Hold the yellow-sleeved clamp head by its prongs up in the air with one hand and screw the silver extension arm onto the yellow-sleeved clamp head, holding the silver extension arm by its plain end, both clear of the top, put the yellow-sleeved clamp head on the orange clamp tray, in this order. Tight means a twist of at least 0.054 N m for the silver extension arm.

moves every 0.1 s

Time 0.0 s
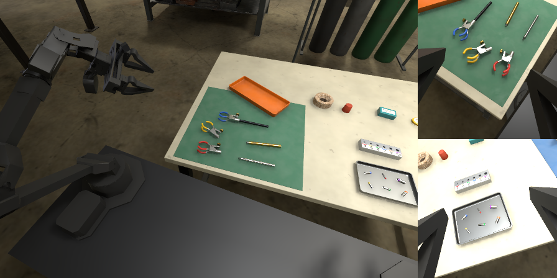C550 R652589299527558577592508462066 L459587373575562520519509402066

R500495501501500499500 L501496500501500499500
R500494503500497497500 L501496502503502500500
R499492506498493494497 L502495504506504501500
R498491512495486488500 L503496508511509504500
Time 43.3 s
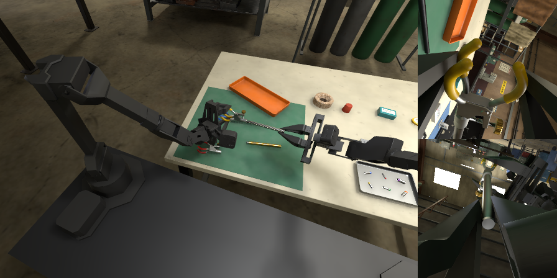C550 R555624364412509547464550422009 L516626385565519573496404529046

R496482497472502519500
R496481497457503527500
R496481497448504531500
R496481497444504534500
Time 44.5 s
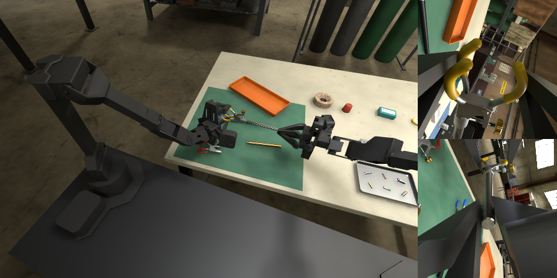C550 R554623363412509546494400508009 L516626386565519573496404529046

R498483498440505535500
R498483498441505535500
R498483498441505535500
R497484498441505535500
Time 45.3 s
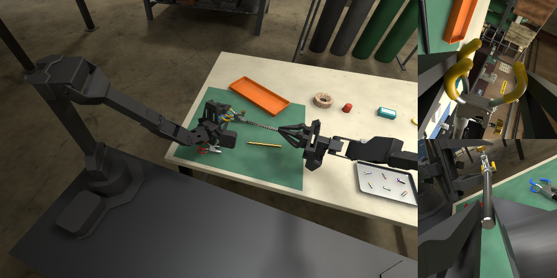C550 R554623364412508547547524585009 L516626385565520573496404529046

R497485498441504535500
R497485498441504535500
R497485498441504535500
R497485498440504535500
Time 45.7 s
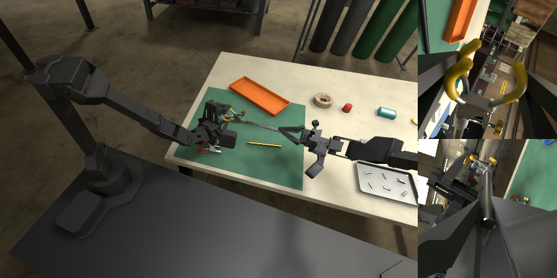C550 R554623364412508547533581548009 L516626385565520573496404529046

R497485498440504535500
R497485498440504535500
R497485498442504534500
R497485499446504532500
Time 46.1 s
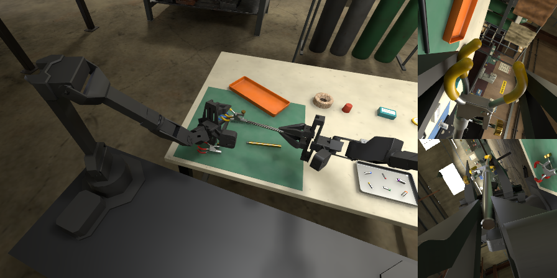C550 R554623363412508547493595469009 L516626385565520573496404529046

R497485499453503528500
R497485499469502520500
hold
hold
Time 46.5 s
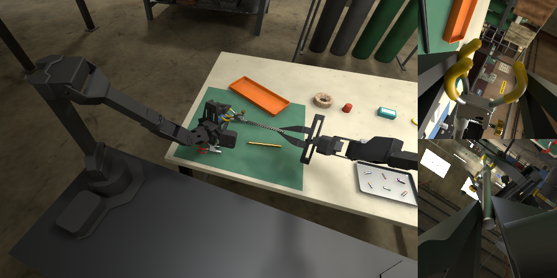C550 R554623363412508546474574438009 L516626385565520573496404529046

hold
R497484499502500503516
hold
hold
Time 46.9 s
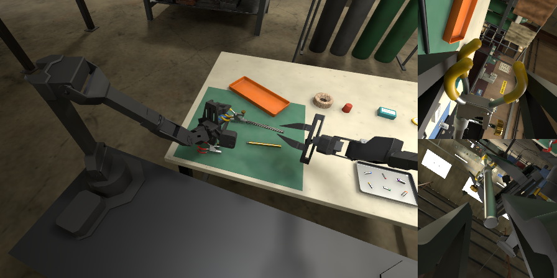C550 R554623364412508547474574438025 L516626385565520573496404529046

hold
R497485498510499497500
R497485498525497490500
R497486498542496481500
R497485499555495474500
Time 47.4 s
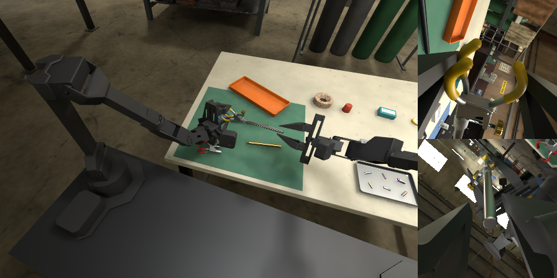C550 R554623363412508547483587454025 L516626385565520573496404529046

R497485499561495471500
R497485499564495469500
R497485499565495469500
R497485499565495468500
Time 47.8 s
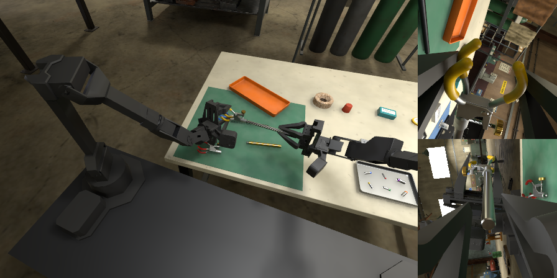C550 R554623363412508547520596521025 L516626385565520573496404529046

R498485499565494468500
R498485499565494468500
R498485499566494468500
R498484499566495469500
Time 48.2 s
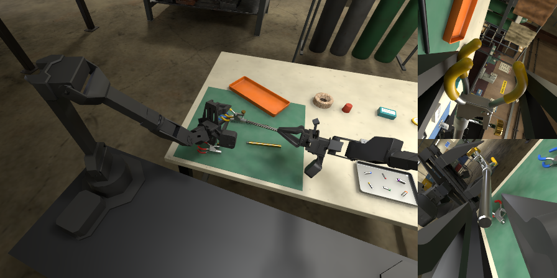C550 R554623363412509546543554572025 L516626385565520573496404529046

R498484500566495469500
R498484499566495469500
R498485499565494469500
R498485499565494469500
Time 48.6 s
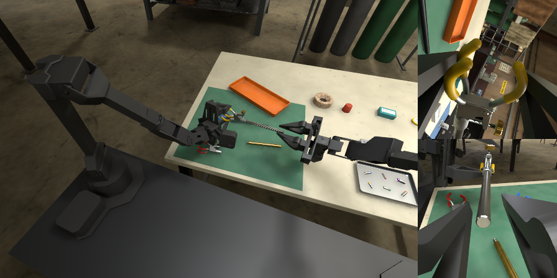C550 R554623364412508547544474586025 L516626385565520573496404529046

R498485499565494469500
R498485499566495468500
R498485499566495468500
R498485499566495468500
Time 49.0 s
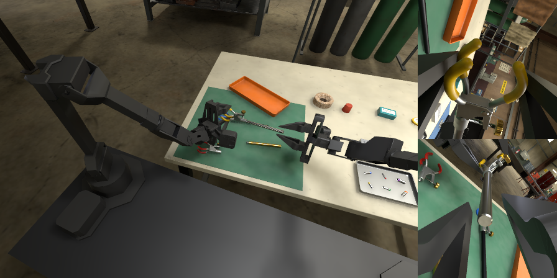C550 R554623363412508547511407536025 L516626385565520573496404529046

R498485499565495469500
R498485499565494469500
R498485499565494468500
R498485499566494468500
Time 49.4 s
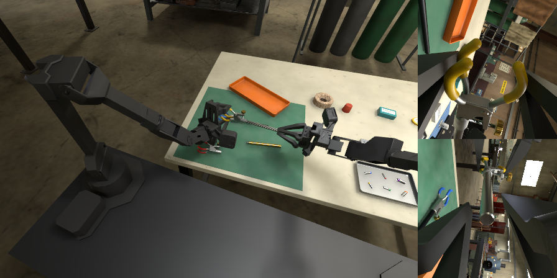C550 R554623363412508546473410466025 L516626385566520573496404529046

R499485500566495468500
R499485500566495469500
R499485500566495469500
R499485500566495469500
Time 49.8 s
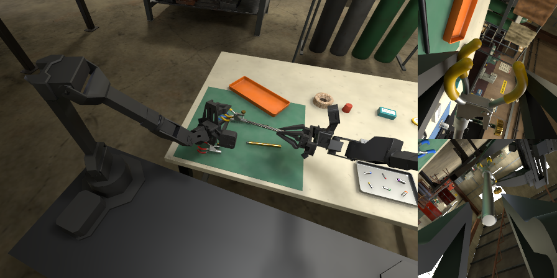C550 R554623363412508546454461420025 L516626385566520573496404529046

R498485500562495470500
R498485500557495473500
R498485500545496479500
R498485500529498488500
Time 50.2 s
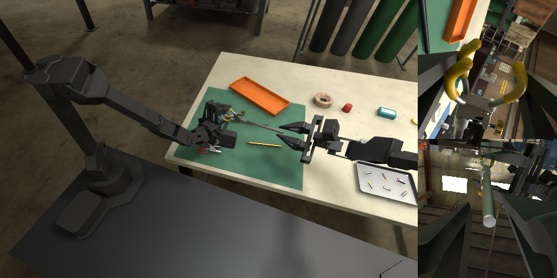C550 R554623363412508546459535416025 L516626385566520573496404529046

hold
hold
hold
R498485499504500501475
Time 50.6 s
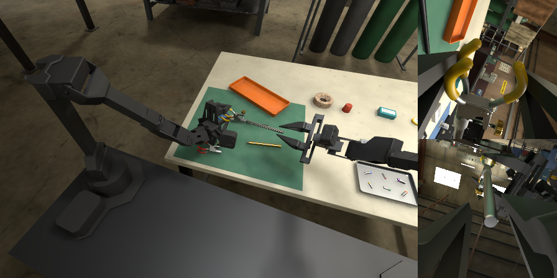C550 R554623363412508547464551422025 L516626385566520573496404529046

hold
hold
hold
R498485499495500506500
R498485499480501514500
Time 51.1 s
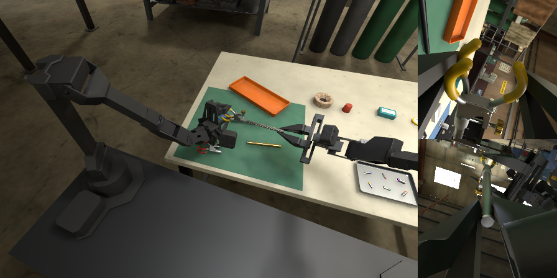C550 R554623363412508547463550422009 L516626385565520573496404529046

R498485499464502523500
R498485499452503529500
R498485499445504532500
R498486499442504534500
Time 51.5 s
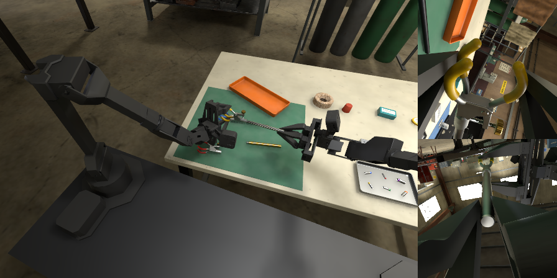C550 R554623363412508547453503412009 L516626385566520573496404529046

R498486499441504534500
R498486499441504535500
R498485499441504535500
R498485499441504535500
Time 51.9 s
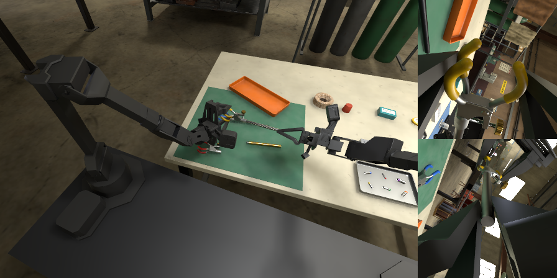C550 R554623363412508547465423447009 L516626385566520573496404529046

R498485500440504535500
R498485500440504535500
R498485500440504535500
R498485500441505534500
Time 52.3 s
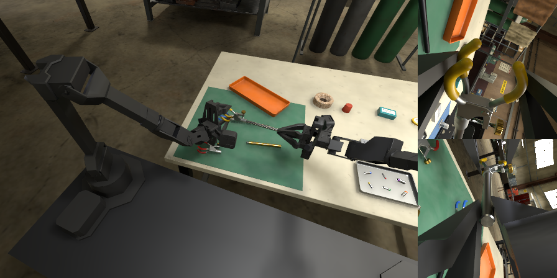C550 R554623363412508546500402517009 L517626385566520573496404529046

R498485500441505534500
R498485500441505534500
R498485500441505535500
R498485500441505535500
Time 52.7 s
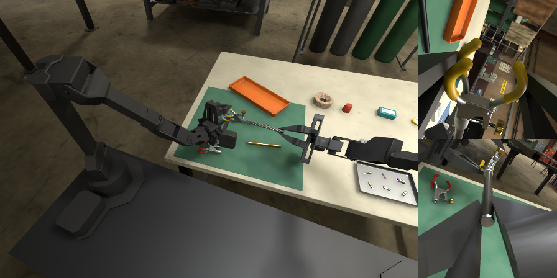C550 R554623363412508547534444575009 L517626385566520573496404529046

R498485500440505535500
R498485500440505535500
R498485500440505535500
R498485500441505535500
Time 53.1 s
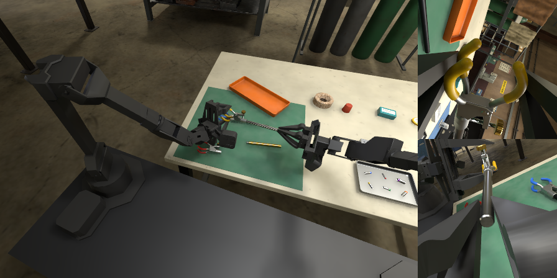C550 R554623363412508547547523585009 L517626385566520573496404529046

R498485500441505535500
R498485500440505535500
R498485500440505535500
R498485500440505535500
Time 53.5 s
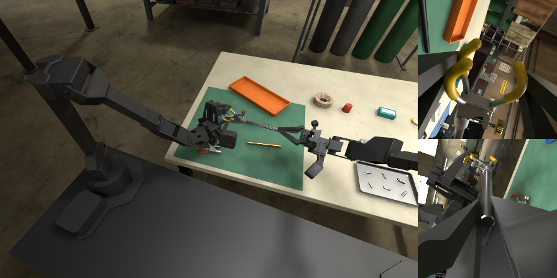C550 R554623363412508547533581548009 L517626385566520573496404529046

R498485500440505535500
R498485500440505535500
R498485500443504533500
R498485500448504531500
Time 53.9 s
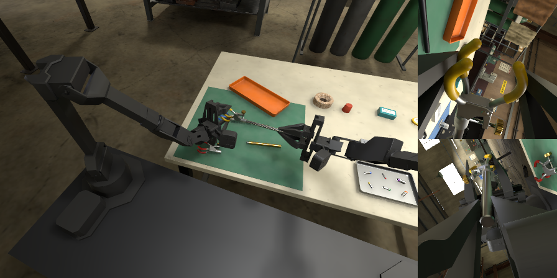C550 R554623363412508547492595469009 L517626385566520573496404529046

R498485500461503524500
R498485500478502515500
hold
hold
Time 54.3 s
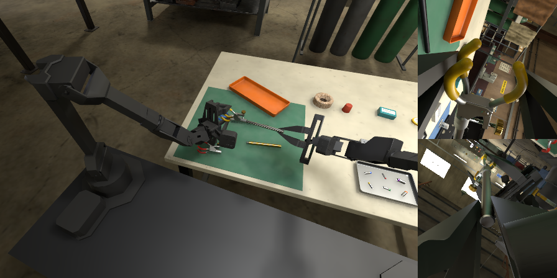C550 R554623363412508546474574438009 L517626385566520573496404529046

R498486500502500502516
hold
hold
hold
R498485500505499501500
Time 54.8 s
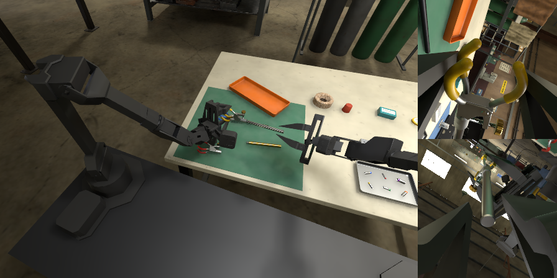C550 R554623363412508547474574438025 L517626385566520573496404529046

R498485500517498494500
R498485500533497486500
R498485501549496477500
R498485501559495472500
